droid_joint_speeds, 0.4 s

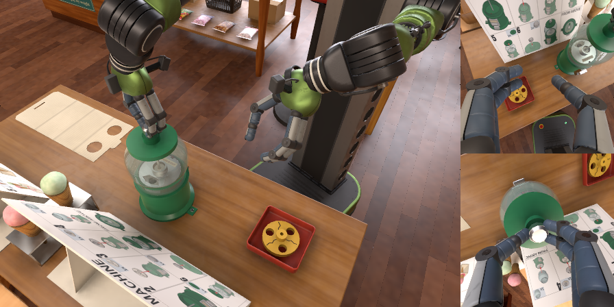R joints -20 43 45 -29 -96 -74, 671 -35 1044, 0 18 -98, -7 98 17, 18, tips 0 -18 144, 12 17 146, -12 17 146. L joints 8 -4 108 50 -86 61, 555 177 1073, 61 -12 -79, -19 -98 0, 44, tips 0 31 145, 12 -30 147, -12 -30 147. Torso joints 835. Base. Camera 872 438 1502, -45 -49 -75, -74 67 0

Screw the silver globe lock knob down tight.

[0.09, 0.28, -0.54, 0.89, -0.35, 2.10, 0.97, 0.000, 0.000, 0.000, 0.000, 0.000, 0.000, 0.000, 0.000, 0.000, 0.00, 0.01, -0.01, 0.00, 0.00, 0.00, 0.65, 0.000, 0.000, 0.000, 0.000, 0.000, 0.000, 0.000, 0.000, 0.000, 0.000, 0.000, 0.000, 0.000]
